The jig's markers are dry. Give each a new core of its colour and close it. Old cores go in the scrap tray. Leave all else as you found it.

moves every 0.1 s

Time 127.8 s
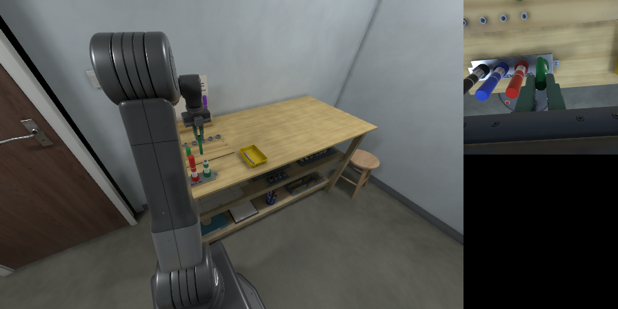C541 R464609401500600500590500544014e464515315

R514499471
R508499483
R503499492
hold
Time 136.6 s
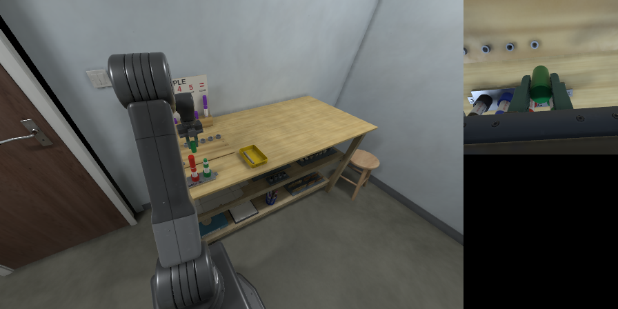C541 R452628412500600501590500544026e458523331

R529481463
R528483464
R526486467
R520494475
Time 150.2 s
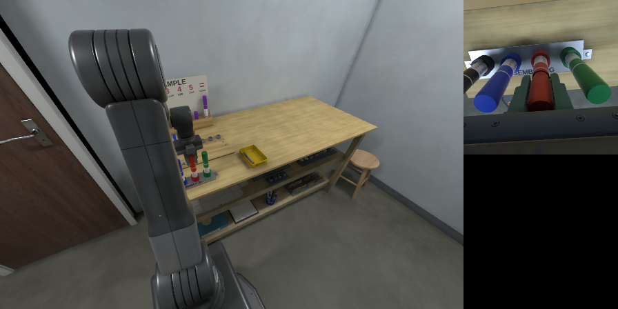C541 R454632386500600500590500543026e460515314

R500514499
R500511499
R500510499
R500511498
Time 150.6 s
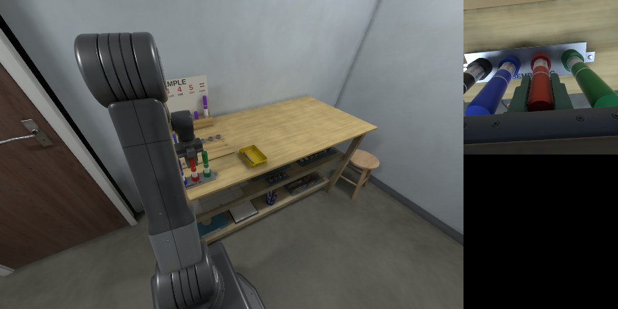C540 R454635387500600501590499543026e459516317

R501515499
R501516499
R500513499499500500500
R500508499
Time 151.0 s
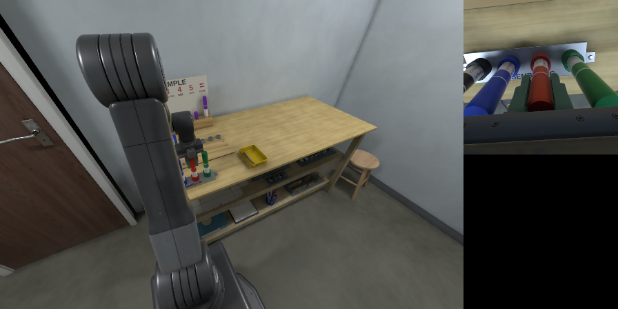C540 R454636387500600501590500543026e459516318

R500506499
R500504499
hold
hold
R500503499501500497500
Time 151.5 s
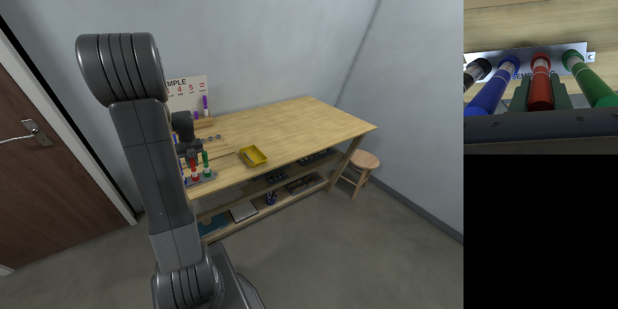C540 R454635387500600501590499543026e459516317

R500503499503500493500
R500503499504500491500
R501504499505500490500
R502504500505500490500
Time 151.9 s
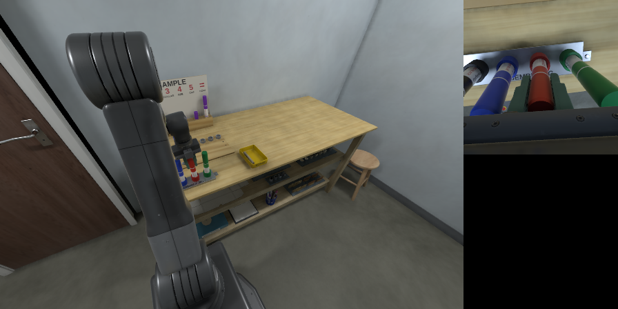C540 R453635386508600504590491543026e457516316

R502504500505500489500
R502504500
hold
R502501500503500492500
R502498500503500493500
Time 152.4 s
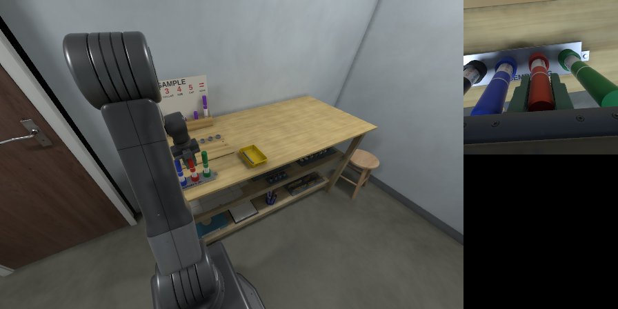C541 R453635386509599505590489543027e457516315

R502495500502500494500
R502492499502500495500
R502489499502500496500
R500489499500499499500
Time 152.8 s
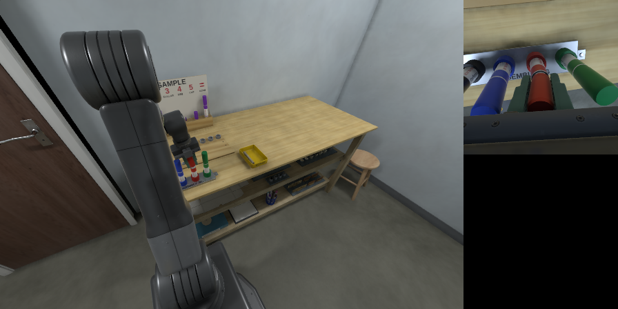C541 R454633386512599506589486543026e457515313

R500492500497499505500
R501493500496500508500
R501495500497501508500
R501496500497500506500
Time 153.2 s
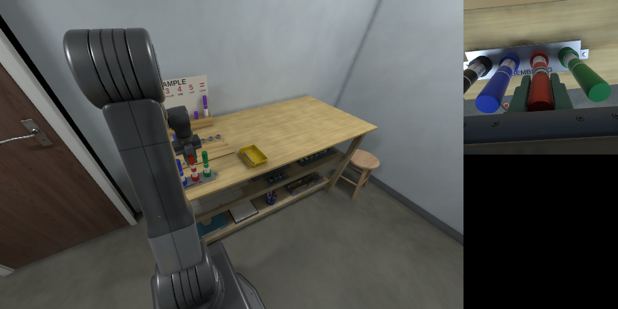C541 R454630386503600502590496543026e460514313

R500498499498500504500
hold
hold
R499495502
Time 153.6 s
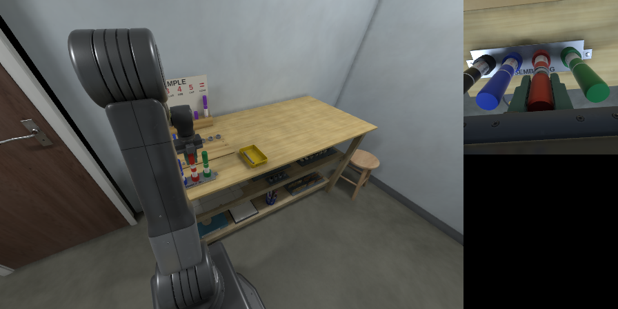C541 R454630386500600500590500543026e460515313

R497492507
R491499518
R485511529
R481520538501500500500
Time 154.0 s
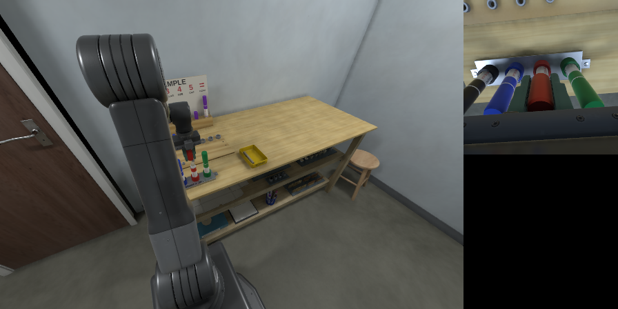C541 R450630394500600500590500543026e458517320

R480525541
R480527541
R480527541
R480528541502500501500
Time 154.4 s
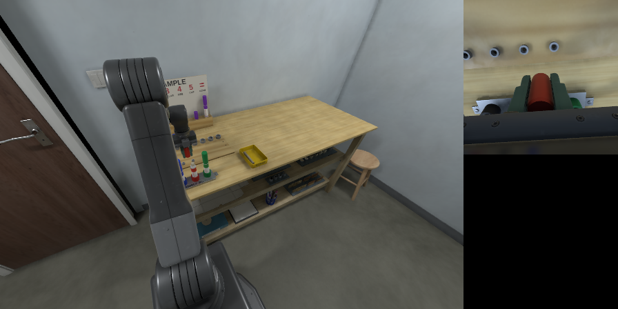C541 R442642412500600500590500543026e451529337

R480528539
R484527531
R489525522
R494521511
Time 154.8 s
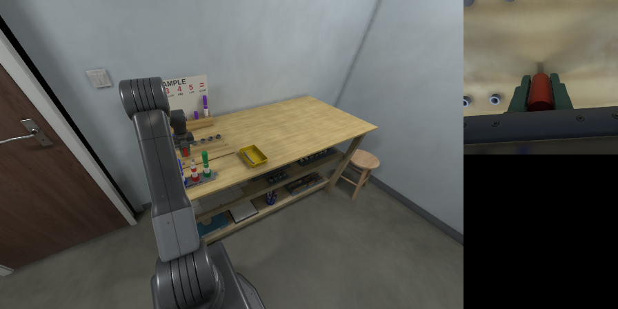C541 R435654426499600501590500543026e446542350

R498515503
R500507499
hold
hold
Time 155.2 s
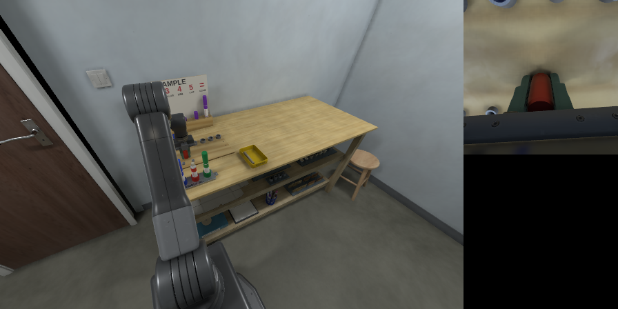C541 R434658427499600502590500543026e445544352

hold
R501500499500500500510
R501500499500500500507
hold
hold
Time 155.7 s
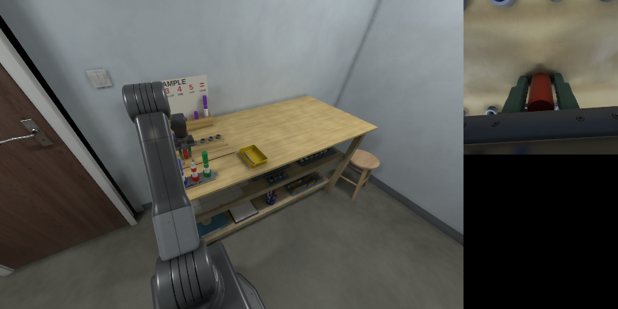C541 R434658427499600502590500543036e445544352

R501499498
R503495492
R507489484
R512482475
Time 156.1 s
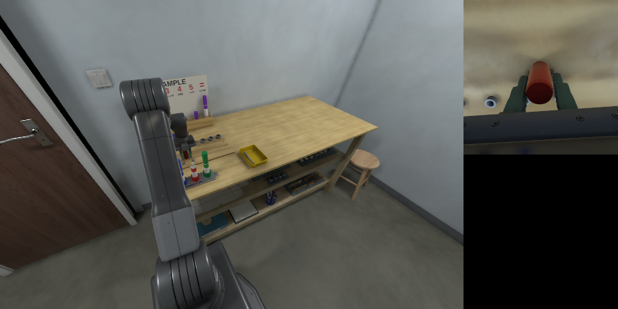C541 R437655422499600502590500543033e446541349

R516477468
R518474463499500500500
R518473462
R518473462
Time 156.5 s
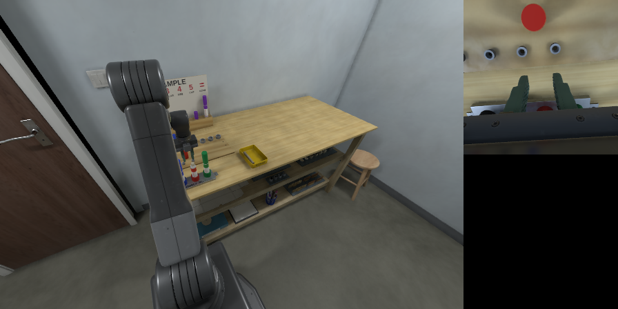C541 R444644407499600501590501543033e451529337

R518474461499500499500
R518474462
R518475463
R516478468
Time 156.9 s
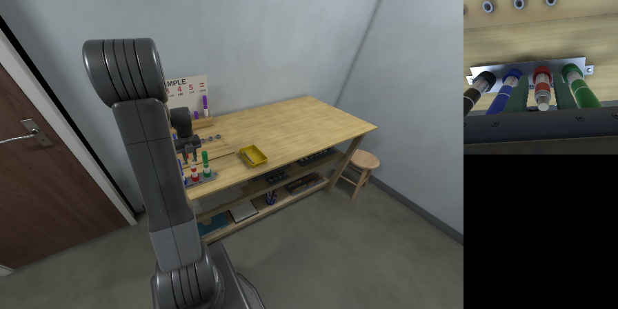C541 R452634391500600501590500543033e458518321

R512485475
R506496486
R502505494
R500506498
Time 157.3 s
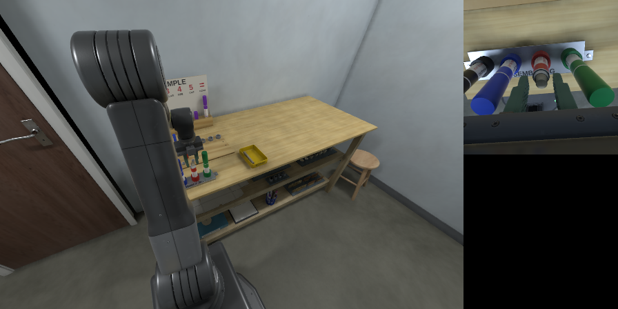C541 R454633386500600500590500543033e460515315

R500502499
hold
hold
R500500499500500500478
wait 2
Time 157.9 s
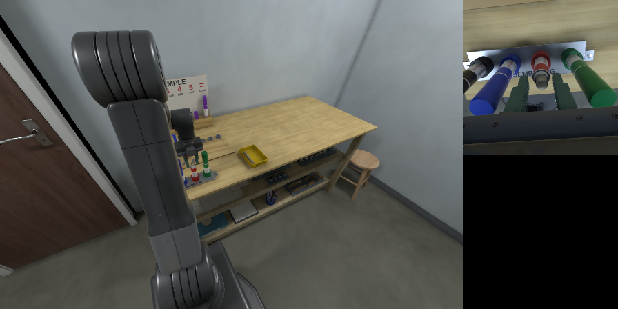C541 R454633386500600500590500543027e460515315

hold
hold
hold
R501497499
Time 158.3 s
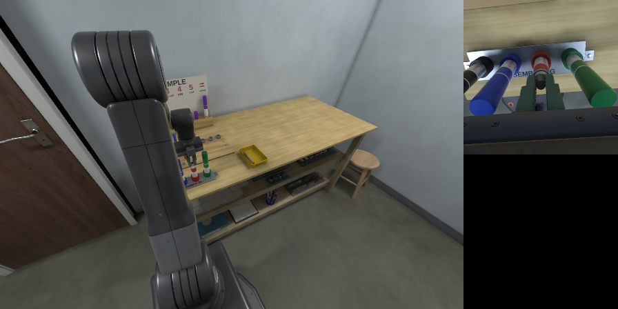C541 R454633386500600500590500543012e460515315

R501487499
R500475499
R500461500
R500450500
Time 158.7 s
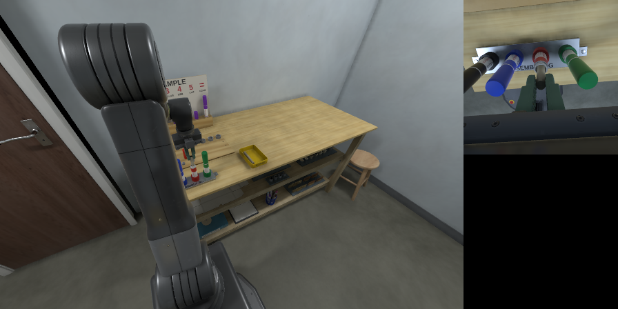C541 R454620386500600500590500543012e462513309

R500444499
R501443499
R504444501501500500500
R509447504502500501500
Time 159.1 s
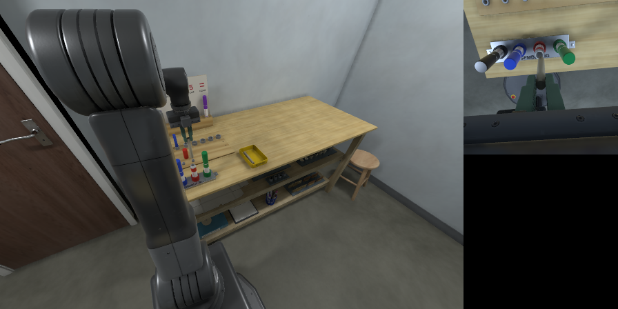C541 R455596387499600502590500543012e465510299

R516457507505500503500
R525472511508500504500
R534495515511500505500
R539515518512500506500
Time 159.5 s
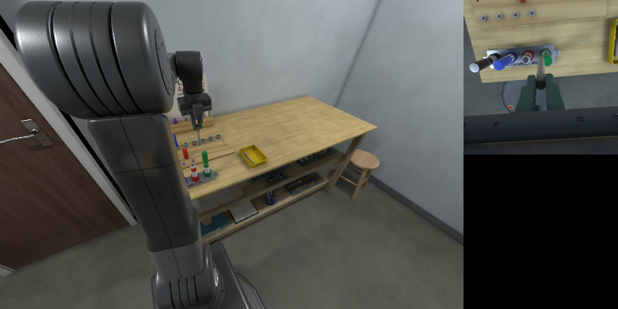C540 R467588393492599514590501543012e469509294

R542526519513500506500
R542529519514500506500
R542530519515500507500
R542530519515500507500
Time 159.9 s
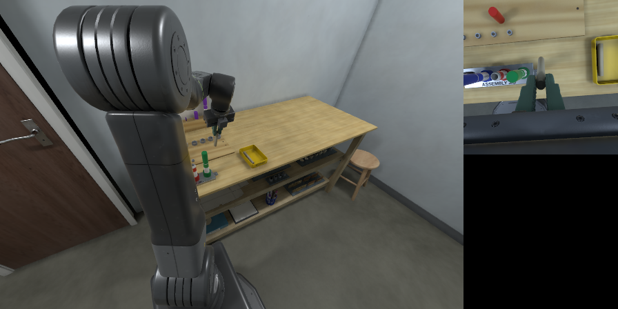C541 R485601401482592534590501544012e473509297

R543529519515500506500
R543529519515500506500
R542529519515500507500
R542529519514500507500
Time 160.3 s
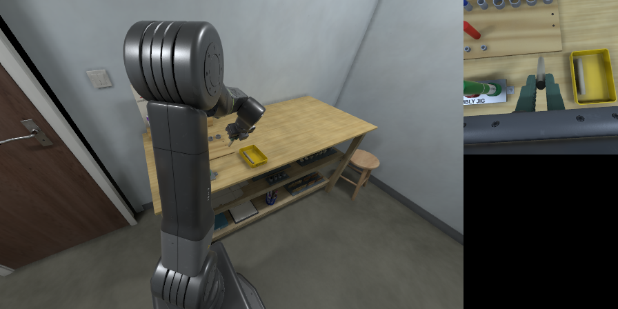C541 R504614410473580553590501544012e482512308

R543528519514500506500
R542528518515500506500
R542527518515500507500
R542527518514500507500
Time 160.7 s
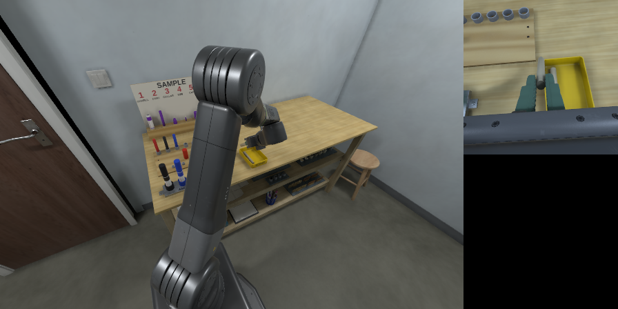C541 R522626418466564568590501544012e498521322

R541526517514500506500
R538525516513500506500
R530519512510500505500
R521513508507500503500
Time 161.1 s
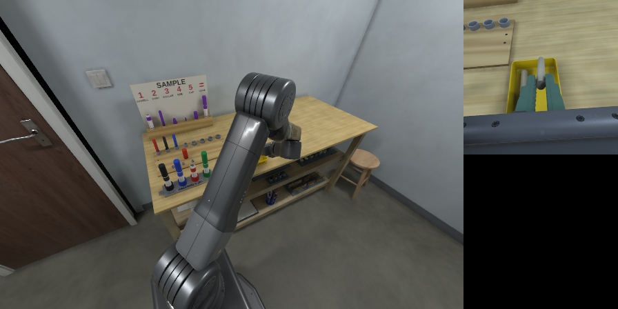C541 R537636424461549578590501544012e516534332

R510506503504500501500
hold
hold
hold
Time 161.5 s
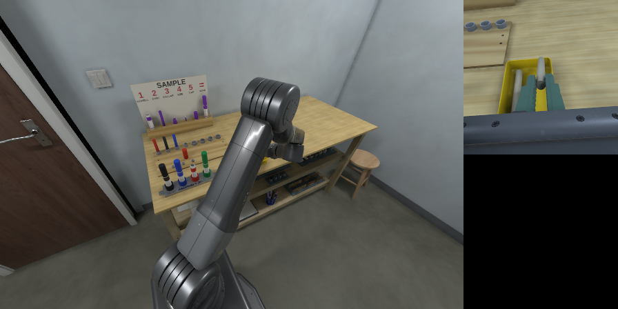C541 R539637425461547579590500544012e519537333

hold
hold
R498499500
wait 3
R499507499
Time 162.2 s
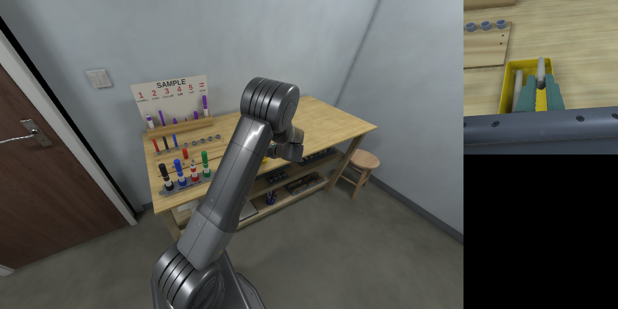C541 R539637425461547579590500544012e519537334

R499515499500499500500
R499519499
R500517499501499500500
R500510499
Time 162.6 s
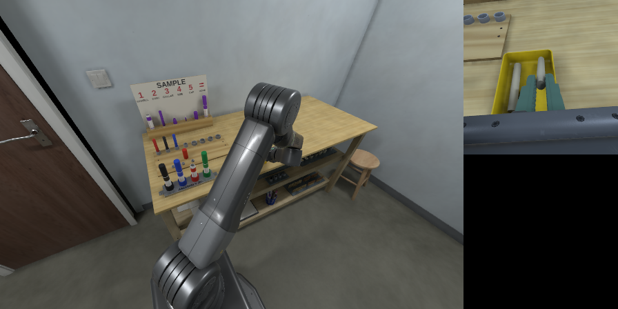C541 R539644425460547579589500545012e522541336

hold
hold
hold
R499499500500500500521
hold
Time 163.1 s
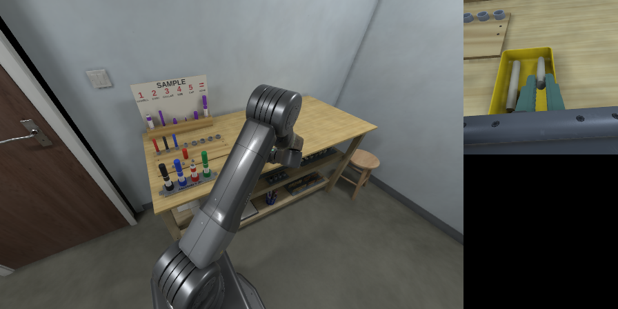C541 R539645425460547579589500546012e523542337

hold
hold
hold
hold
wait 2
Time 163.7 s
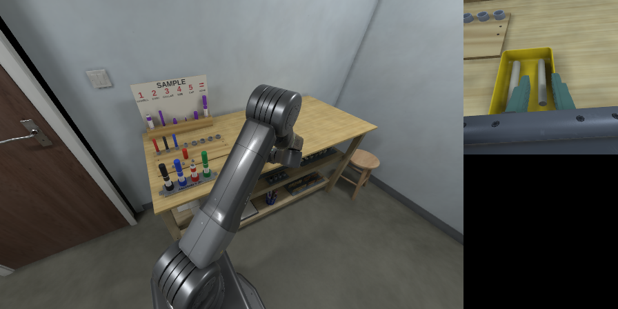C541 R539645425460547579589500546033e523542337

R497499499499500500500
R488497500498500499500
R476496501496500498500
R462494502493500496500
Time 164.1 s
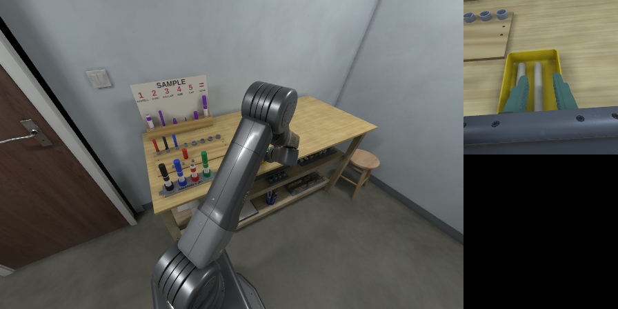C541 R534644425461550577589500545033e519539337

R452492504491500495500
R446491504490500495500
R445492503490500495500
R446492503490500495500
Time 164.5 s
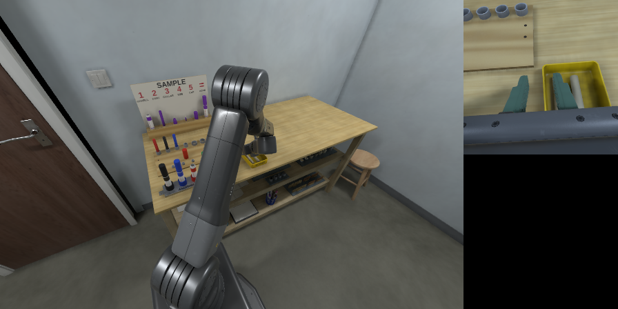C541 R512641427465563569589500545033e501530336

R446492503490500495500
R446491504490500495500
R445491503490500495500
R445491503490501495500
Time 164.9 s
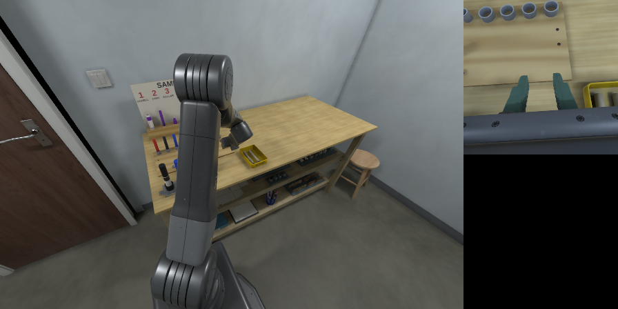C541 R489638429470575559589500545033e484525334

R446491503489501495500
R446490503489500495500
R446491503490500494500
R446491502490501494500
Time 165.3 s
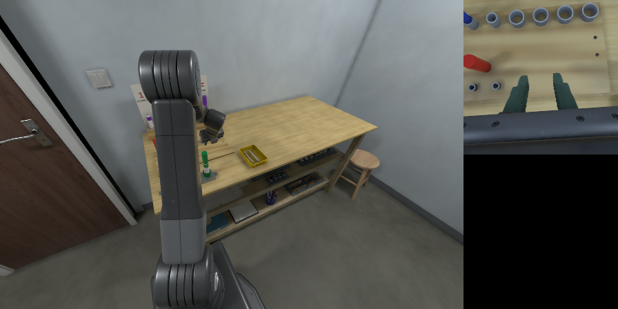C541 R465634431477586546589500545033e469524333

R447491502490501495500
R447491502490501495500
R447490502490500495500
R446490502489500495500
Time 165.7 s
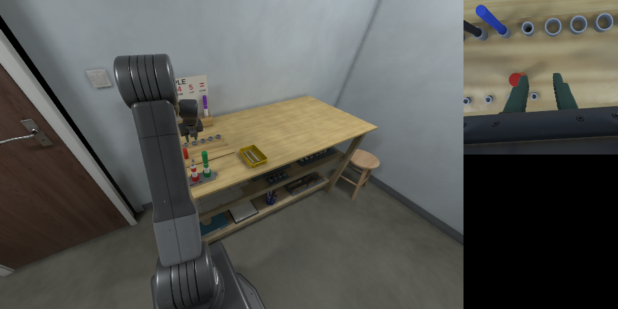C541 R442630432484593532590500544033e456526335

R447490503489500496500
R446490503490500496500
R447490502490500495500
R446490502490500495500
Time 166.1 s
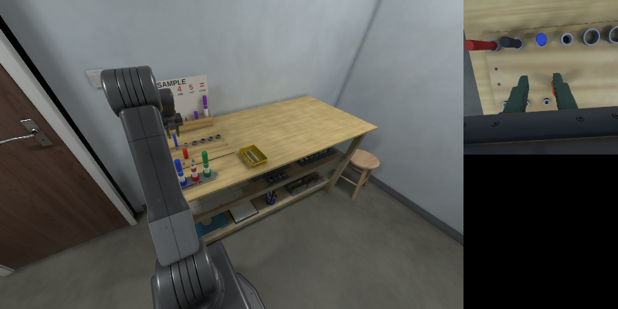C541 R419626434492598517590500544033e444534340

R447491503491500495500
R448496503491500496500
R453502502491500496500
R467510501494500497500
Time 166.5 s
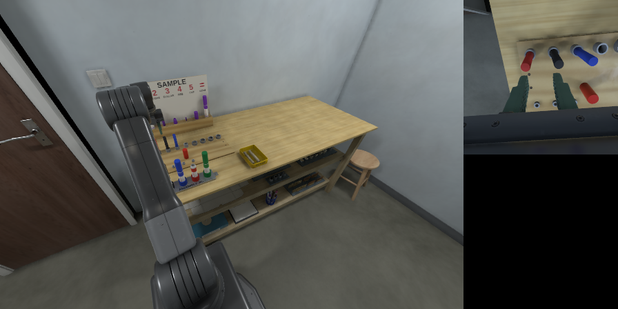C541 R397625436499600503590500544033e429548348

R483514500497500499500
R495509499
R499503499
hold
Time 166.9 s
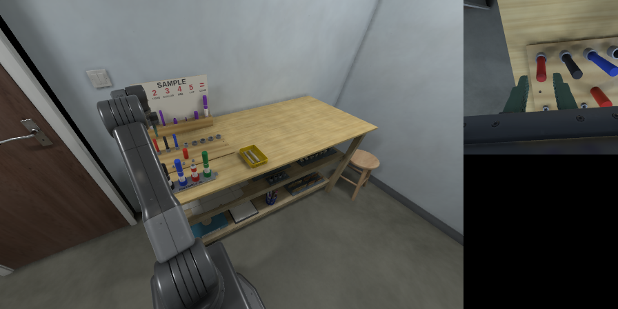C541 R392629436500600500590500544033e426553351

hold
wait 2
R502499500
hold
R502499499
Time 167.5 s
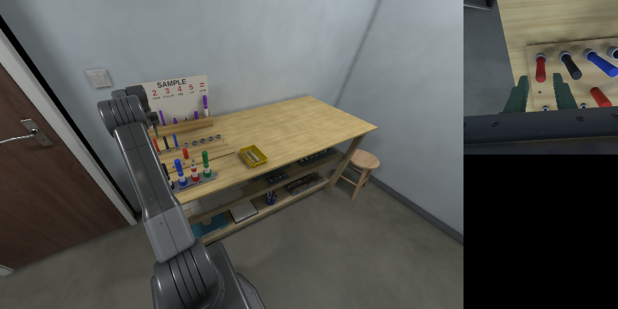C541 R392629436500600500590500544033e426553351

hold
hold
R501506499
R501513498
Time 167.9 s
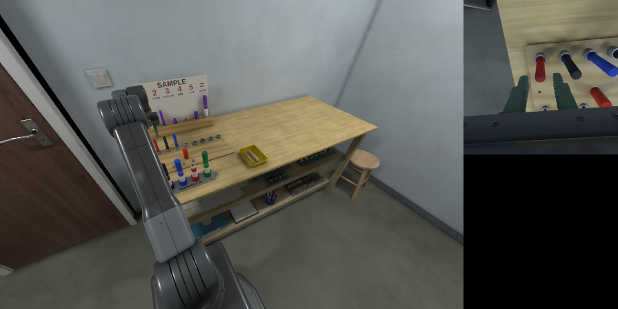C541 R393630436500600500590500544033e426553351

R501515498
R500513499
R500507499
hold
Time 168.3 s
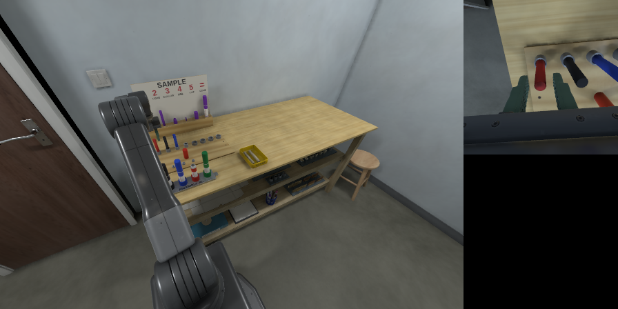C541 R393635435500600500590500544033e426554351

R501499499
hold
R501500499500501500479
R500499499
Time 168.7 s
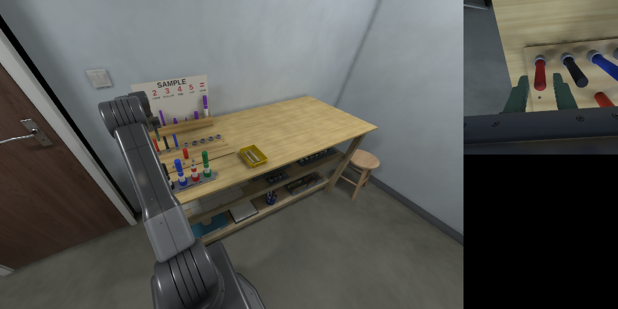C541 R393636435500600500590500543031e426554351

R500499499500500500500
hold
R501498500500500500496
R501490500
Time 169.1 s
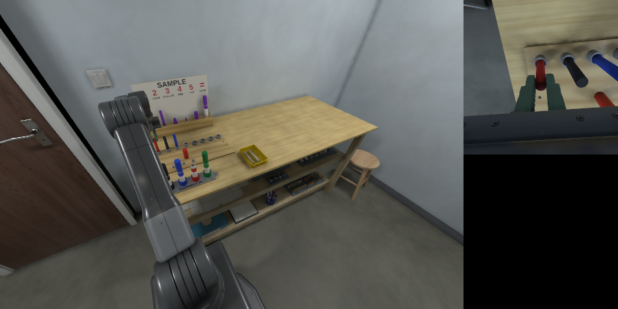C541 R393635436500600500590500543014e426554351

R501481499
R503479496
R508483493
R518485486
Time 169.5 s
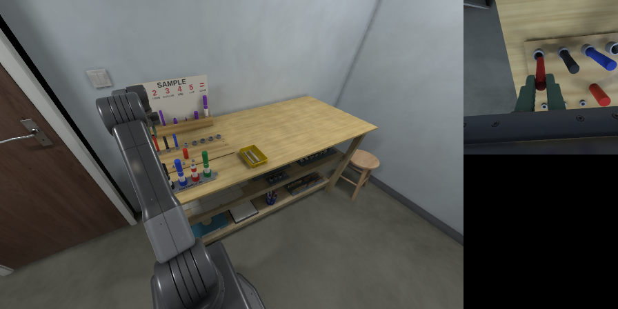C541 R395628434500600500590500543014e427551349

R528485478
R535484472
R538485469
R539485468
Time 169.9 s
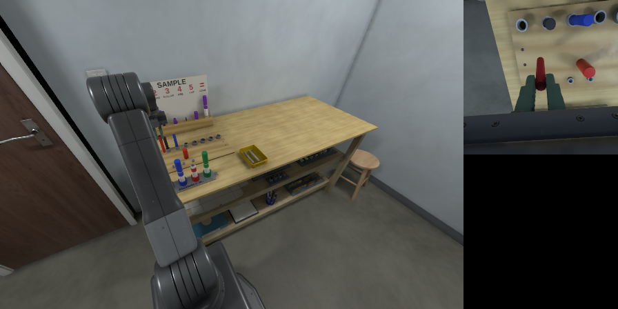C541 R408622424500600500590500543014e437536339

R540485468
R540485468
R540485468
R540485468
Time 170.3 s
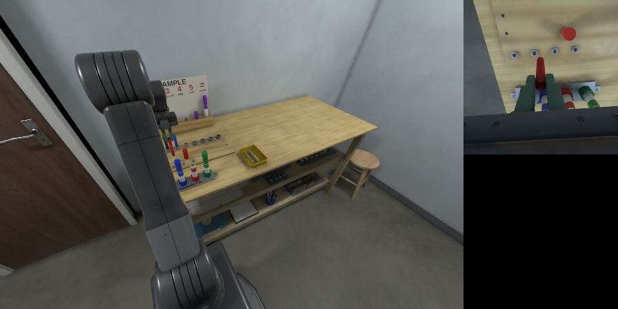C541 R427615408500600500590500543014e448523327

R539485468
R539485468
R539485468
R538487469
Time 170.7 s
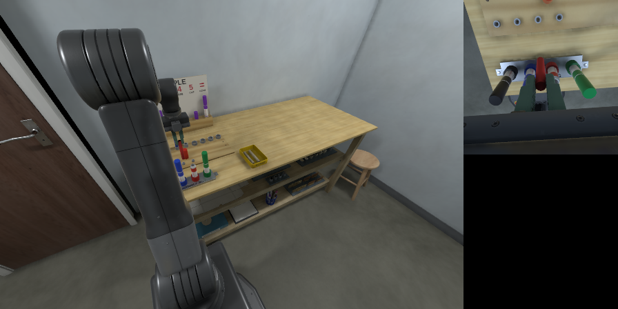C541 R444609395500600500590500543014e458515313

R536490471
R527496477
R518501485
R508502493
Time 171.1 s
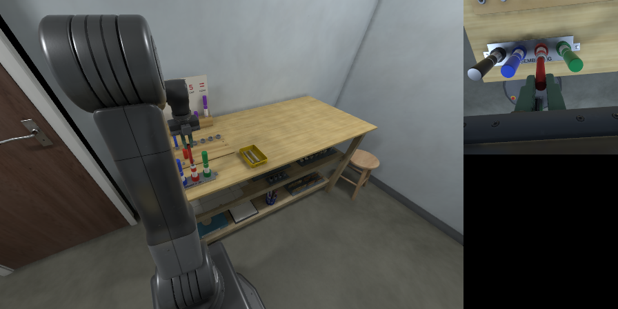C541 R454608387500600500590500543014e464511303

hold
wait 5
R500500499
hold
hold
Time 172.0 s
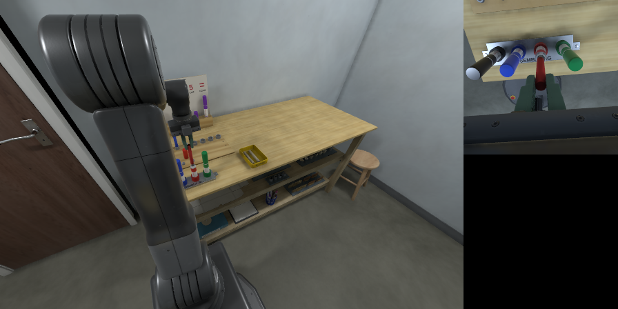C541 R454608386500600500590500543014e464511303

hold
R500504499
R500509499
R500513500
R501517499
